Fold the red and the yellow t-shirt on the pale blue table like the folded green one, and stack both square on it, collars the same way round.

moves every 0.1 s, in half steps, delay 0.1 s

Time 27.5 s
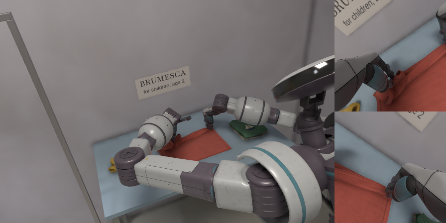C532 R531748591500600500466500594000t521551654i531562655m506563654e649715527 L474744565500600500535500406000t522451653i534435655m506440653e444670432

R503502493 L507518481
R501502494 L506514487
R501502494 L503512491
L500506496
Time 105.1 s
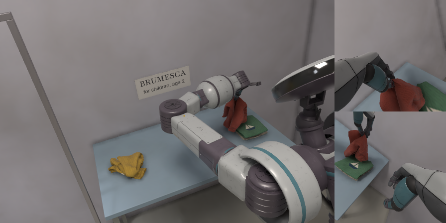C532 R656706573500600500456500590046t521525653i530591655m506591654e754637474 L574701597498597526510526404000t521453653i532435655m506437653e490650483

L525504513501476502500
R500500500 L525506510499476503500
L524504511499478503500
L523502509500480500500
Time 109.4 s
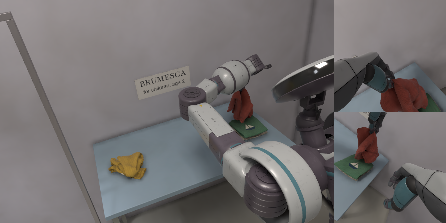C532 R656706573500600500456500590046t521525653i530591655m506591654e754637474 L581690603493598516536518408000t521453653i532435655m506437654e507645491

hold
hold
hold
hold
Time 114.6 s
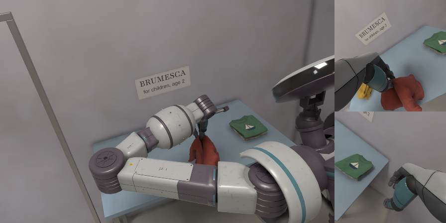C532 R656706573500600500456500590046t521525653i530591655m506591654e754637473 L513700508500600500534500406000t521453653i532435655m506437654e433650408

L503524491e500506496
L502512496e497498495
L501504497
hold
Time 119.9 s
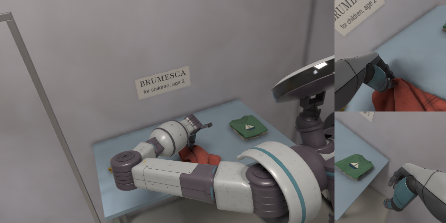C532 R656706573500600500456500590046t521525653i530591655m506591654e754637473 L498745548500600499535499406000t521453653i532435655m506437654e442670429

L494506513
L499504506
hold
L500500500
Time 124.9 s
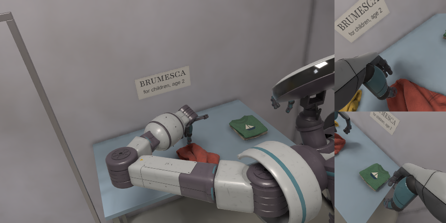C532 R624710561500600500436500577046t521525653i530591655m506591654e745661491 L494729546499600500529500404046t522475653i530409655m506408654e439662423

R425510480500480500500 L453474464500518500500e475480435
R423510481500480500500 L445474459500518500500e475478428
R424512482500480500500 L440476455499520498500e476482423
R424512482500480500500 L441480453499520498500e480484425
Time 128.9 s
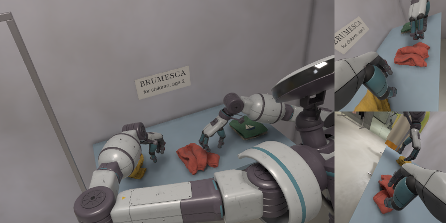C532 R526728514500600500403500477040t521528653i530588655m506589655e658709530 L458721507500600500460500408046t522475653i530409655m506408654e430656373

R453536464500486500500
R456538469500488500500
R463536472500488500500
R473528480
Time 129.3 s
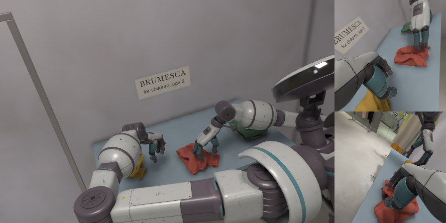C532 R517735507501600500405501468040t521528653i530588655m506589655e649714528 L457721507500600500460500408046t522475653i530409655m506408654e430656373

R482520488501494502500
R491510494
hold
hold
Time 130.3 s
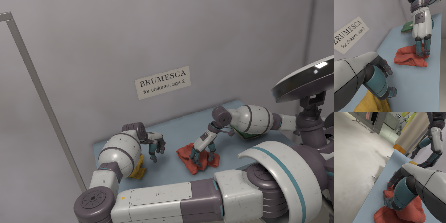C532 R515740505500600501406500465040t521528653i530588655m506589655e647716527 L458721507500600500460500408046t522475653i530409655m506408654e430656373

R498532501
R498532501e505508497
R498528501
R500520500
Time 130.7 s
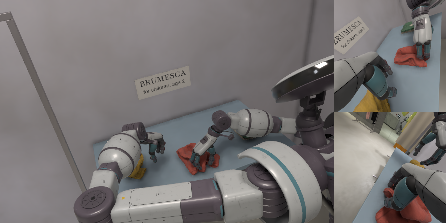C532 R514747506500600500406500465040t521528653i530588655m506589655e648718526 L458721507500600500460500408046t522475653i530409655m506408654e430656373

R500512500
R500508500
R500504500
hold
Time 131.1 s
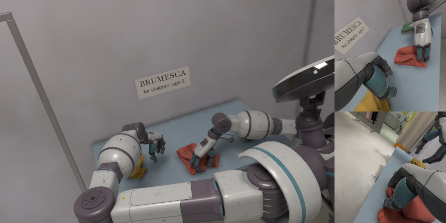C532 R514749506500600500406500466040t521528653i530588655m506589655e648719525 L458721507500600500460500408046t522475653i530409655m506408654e430656373

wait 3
Rt500503500i500496500m500496500
Rt500505500i500494500m500494500
Rt500505500i500494500m500494500
Rt500505500i500493500m500494500
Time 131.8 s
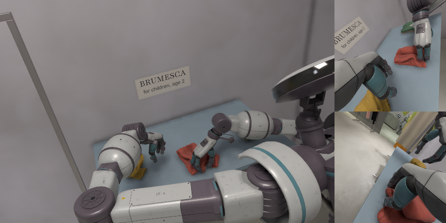C532 R514749506500600500406500466031t521532653i530583655m506584655e648719525 L458721507500600500460500408046t522475653i530409655m506408654e430656373

Rt500504500i500493500m500494500
Rt500504500i500493500m500494500
Rt500504500i500493500m500494500
Rt500504500i500493500m500494500
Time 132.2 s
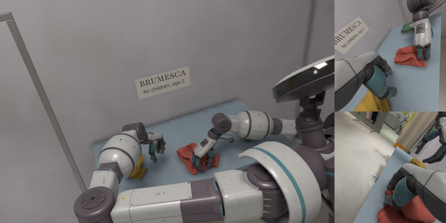C532 R514749506500600500406500466019t521537653i530575655m506577655e648719525 L458721507500600500460500408046t522475653i530409655m506408654e430656373

Rt500505500i500493500m500494500
Rt500505500i500493499m500494499
Rt500505500i500493499m500494499
Rt500505500i500493500m500494500
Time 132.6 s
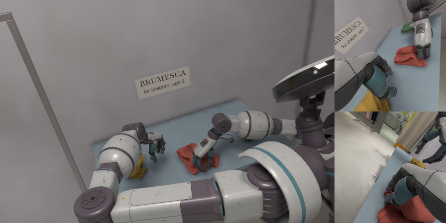C532 R514749506500600500406500465005t522542653i530566655m506569654e648719525 L458721507500600500460500408046t522475653i530409655m506408654e430656373

Rt500505500m500495500
Rt500505500i500496500m500495500
Rt500506499m500494499
Rt500507499i500496499
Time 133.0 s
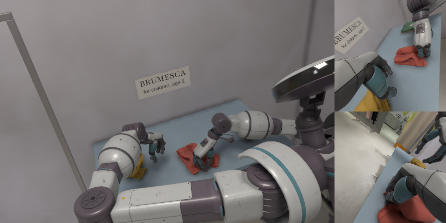C532 R514749506500600500406500465000t521545654i530563655m506563655e648719525 L458721507500600500460500408046t522475653i530409655m506408654e430656373

Rt500506498i500495498m500499499
Rt502519494i499487495m500496498
Rt503530488i498479491m501492495
Rt504535485i498475489m501490495
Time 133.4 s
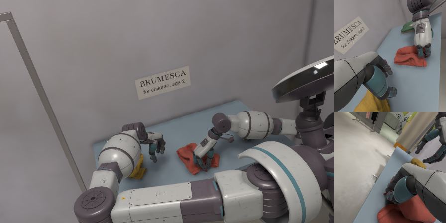C532 R514749506500600500406500465000t521547654i531563655m506561654e648719525 L458721507500600500460500408046t522475653i530409655m506408654e430656373

hold
hold
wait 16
R500494500 L506504498500502500500
R501486502 L513508494500504500500
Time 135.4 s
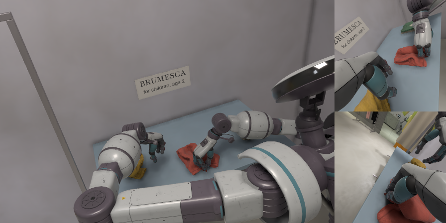C532 R514749506500600500406500465000t521547654i530562655m506561654e648719525 L458721507500600500460500409046t522475653i530409655m506408654e430656373

R501474502 L522512490500506500500
R504468502 L528514489500506500500
R505462504 L537518488500508500500
R509462506 L540520488500510500500
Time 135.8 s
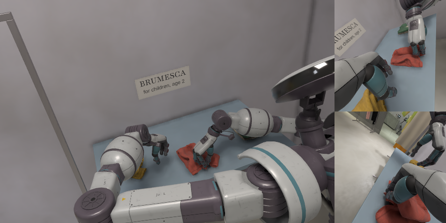C532 R515743506500600501406500466000t521547654i530562655m506561654e648717527 L463724505500600500455500410046t522475653i530409655m506408654e430657372

R514466510 L541518490500510500500
R516470514 L540516491500508500500
R521474522 L539514494500506500500
R526476529 L540514496499506498500
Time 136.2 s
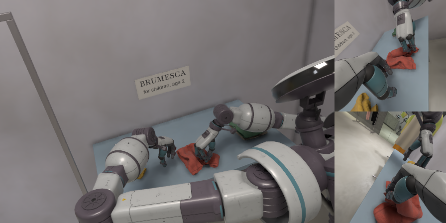C532 R518736509500600501406500465000t521547654i530562655m506561654e650714529 L472728503499600500450500413046t522475653i530409655m506408654e430658373

R531478537 L538514497499506498500
R533480540 L537512498500506500500
R537484543 L533510500500506500500e500498514
R536490541 L531508499500506500500
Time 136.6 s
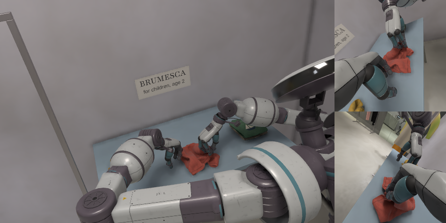C532 R525732517500600501406500465000t521547654i530562655m506561654e657710530 L479730503500600500447500415046t522475653i530409655m506408654e430659375

R533494540 L528508499500506500500
R532498539 L522510498
R531500537 L519510500
R531500537 L517508501
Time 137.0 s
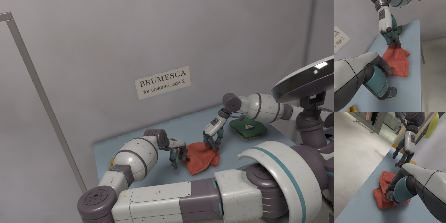C532 R531732525500600500406500465000t521547654i530562655m506561654e663708530 L484732503499600500445500417046t522475653i530409655m506408654e430659377

R533500536 L516506499
R534498538 L514504500
R529500534e527486501 L512506500
R525500531 L510504501
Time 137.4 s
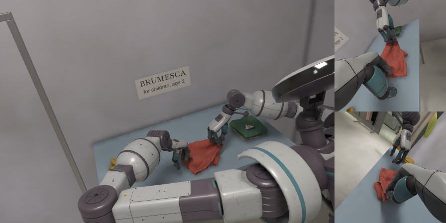C532 R538732532500600500406500465000t521547654i530562655m506561654e669707530 L487733503499600500445499417046t522475653i530409655m506408654e430660378

R520500523 L504504500
R514500515 L503502501
hold
hold
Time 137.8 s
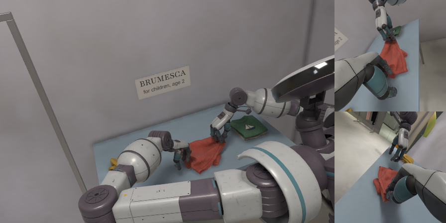C532 R541731536500600500406500465000t521547654i530562655m506561654e672705530 L488734503500600500445500417046t522475653i530409655m506408654e430660379

R500500500
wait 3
L511500502500504500500
L522502505502508499500
L540504510502514499500
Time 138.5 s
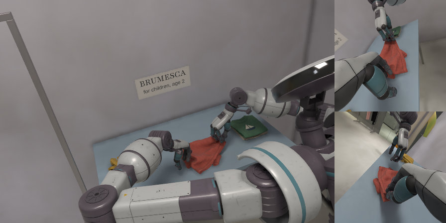C532 R541731536500600501406500465000t521547654i530562655m506561654e672705530 L490734503500600500442500418046t522475653i530409655m506408654e430661380

L551508512502518499500e502504539
L558516512499524498500e502506547
L555522512499526498500e505512552
L547530510502528499500e506518546
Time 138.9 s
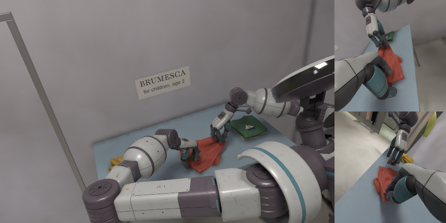C532 R541731536500600501406500465000t521547654i530562655m506561654e672705530 L500737506500600500430501428046t522475653i530409655m506408654e431662389

L539534508502526499500
L528536506502522499500
L518536505500518500500
L509534503500514500500
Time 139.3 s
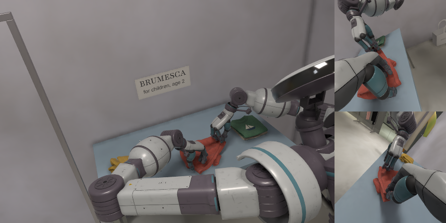C532 R541731536500600501406500465000t521547654i530562655m506561654e672705530 L507744507501600501420501440046t522475653i530409655m506408654e432666396

L506526501499508498500
L502514499500504500500
hold
hold
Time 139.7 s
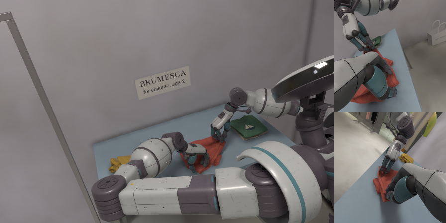C532 R541731536500600500406500465000t521547654i530562655m506561654e672705530 L507747507501600501417501444046t522475653i530409655m506408654e432668398

hold
L498506501
L498510501
L500514500
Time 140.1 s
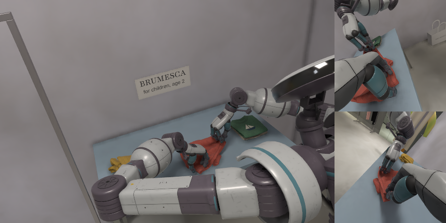C532 R541732536500600500406500465000t521547654i530562655m506561654e672705530 L507748507501600501417501444046t522475653i530409655m506408654e433669398

L500514500
L500514500
L500512500
L500508500
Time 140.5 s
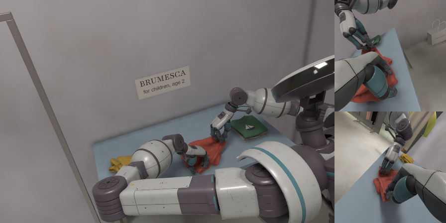C532 R541731536500600500406500465000t521547654i530562655m506561654e672705530 L507751508501600501417501444046t522475653i530409655m506408654e433670398

hold
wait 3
L503502501
Lt500496500i500504500m500504500
L504502502t500495500i500505500
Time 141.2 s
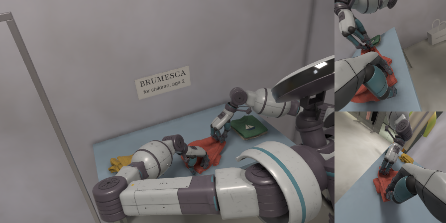C532 R541731536500600500406500465000t521547654i530562655m506561654e672705530 L508751508501600501417501444046t522475653i530409654m506409654e433670398

L504502502m500504500
L505502504t499496500i500505500m500504500
Lt499496500i500505500m500504500e500494507
L504502502t500496500i500505500m500504500
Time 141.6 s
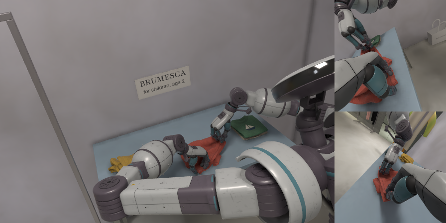C532 R541731536500600500406500465000t521547654i530562655m506561654e672705530 L508751508501600501417501444035t521470653i530415655m506414654e433670399

L504502502t500496500i500505500m500504500
L505502504t500496500i500505500m500504501
L503502505t500496500i500505500m500504501
L502502503t500496500i500505500m500504500
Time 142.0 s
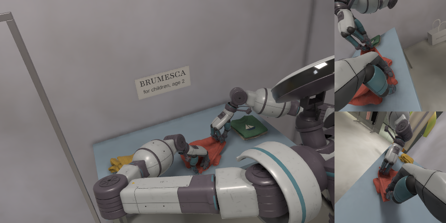C532 R541731536500600500406500465000t521547654i530562655m506561654e672706530 L509751509501600501417501444025t521465653i530420655m506419654e433670400

L504502502500500500500t500495500i500505500m500505500
L504502502t500495500i500505500m500505500
L505502504t500495500i500506500m500505500
L503502505t500495500i500506500m500505500
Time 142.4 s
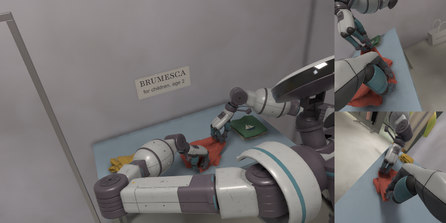C532 R541731536500600500406500465000t521547654i530562655m506561654e672706530 L510751509501600501417502444014t522460653i530426655m506425655e433670401

L503502505t500495500i500506500m500505500
L502502503t500495500i500506500m500505500
L504504502t500495500i500507500m500505500
Lt500494500i500507499m500505500
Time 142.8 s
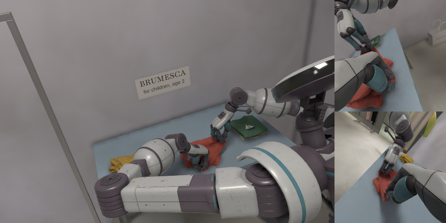C532 R541731536500600500406500465000t521547654i530562655m506561654e672706530 L511751510501600501417502444003t522455654i530432655m506431655e433670402

Lt499494500i500507499m500505500
Lt500497499i500504499m500505500
Lm500506500
L498504501t501482495i499512496m500504498
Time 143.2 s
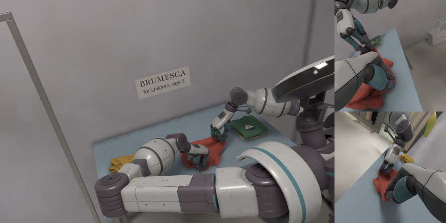C532 R541731536500600501406500465000t521547654i530562655m506561654e672706530 L511751510501600501417501444000t522455655i530435656m506436655e433670402

Lt502469489i498519492m501507495
Lt504460483i498525488m501509493
Lm501509495
hold
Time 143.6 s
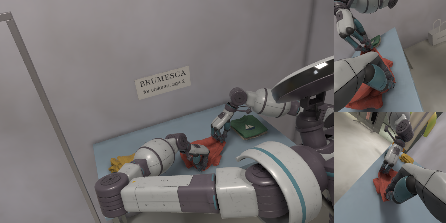C532 R541731536500600501406500465000t521547654i530562655m506561654e672706530 L511751510501600501417501444000t520453654i528434656m506438653e433670402

Li499527488
L500502500
L500496500
L499488498
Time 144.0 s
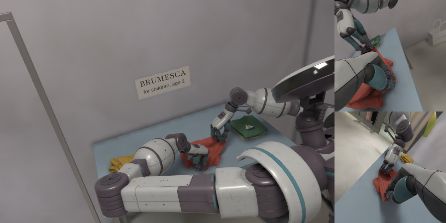C532 R541731536500600500406500465000t521547654i530562655m506561654e672706530 L511751510501600501417501444000t522453654i531435656m506439653e433670402

R500498500 L497476499
R500496500 L494464499
R500492500 L493456500
R500492500 L492454498e495478489
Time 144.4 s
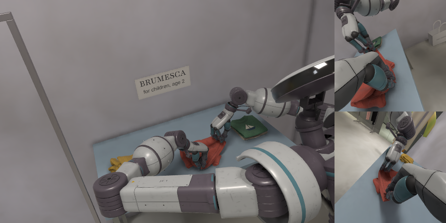C532 R541731536500600500406500465000t521547654i530562655m506561654e672705530 L510744510501600501417501444000t522453654i531435656m506439653e433668400

R501490502 L487454501e495478489
R501486502 L481454503e496478491
R500482504 L477456505e496482491
R502480506 L474456507e496482491
